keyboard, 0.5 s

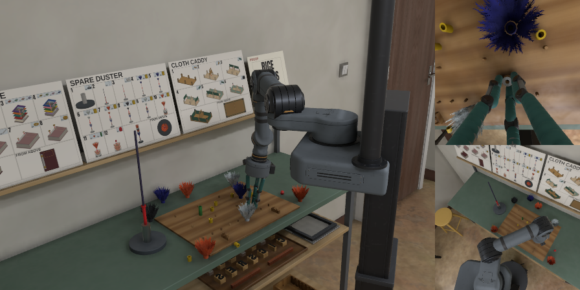R 111 863 1604, -15 99 -4, 31 9 95, 22. Base. Camera 888, -1 35 94, 100 4 0

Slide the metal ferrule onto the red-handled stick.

> d1 r10 w1 x2
